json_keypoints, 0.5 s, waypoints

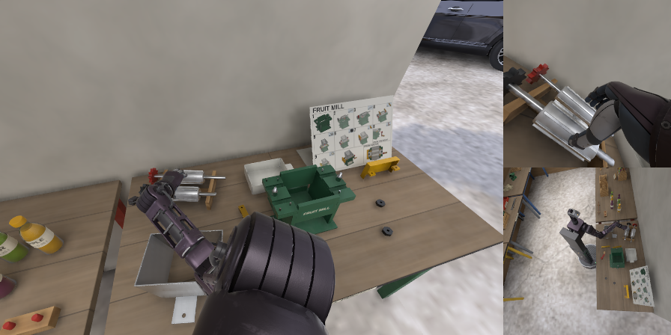R 464 -500 109, 10 -37 -93, 21 -90 38, 64, tips 13 1 104, 18 78 105, 3 78 105, -10 78 102, -24 79 90. Base. Head -76 44. Camera 71 -82 685, 18 -70 -69, -97 -25 0
{"arm": {"points": [451.7, -455.8, 219.6, 454.9, -462.1, 92.7, 472.5, -537.5, 124.5], "thumb": [12.7, 1.2, 104.3], "index": [17.7, 77.6, 105.5], "middle": [3.4, 77.5, 105.3], "ring": [-10.4, 78.1, 102.3], "little": [-23.6, 79.2, 90.2]}, "base": [0.0, 0.0, 0.000], "head": [-1.321, 0.762]}

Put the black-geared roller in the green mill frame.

{"arm": {"points": [468.3, -470.0, 161.3, 470.3, -476.1, 34.2, 487.7, -552.2, 66.2], "thumb": [12.8, 1.1, 103.9], "index": [17.7, 77.7, 105.4], "middle": [3.4, 77.7, 105.4], "ring": [-10.5, 78.7, 102.3], "little": [-23.6, 79.2, 90.3]}, "base": [-0.1, -0.1, 0.000]}
